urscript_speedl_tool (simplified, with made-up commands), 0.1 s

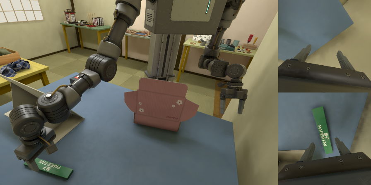R -331 519 302, -9 100 2, -25 0 -97, 67. L 504 452 547, 3 91 -42, 100 -1 5, 85. Base. Camera 586, 3 55 83, 100 -6 0

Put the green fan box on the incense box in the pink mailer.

right: speedl(in_tool([0.009, -0.001, 0.119, 0.03, 0.01, 0.00]), a=5)
right: rq_move(107)
left: speedl(in_tool([0.000, 0.000, 0.000, 0.00, 0.00, 0.00]), a=5)
left: rq_move(57)
set_base([0.000, 0.000, 0.00])
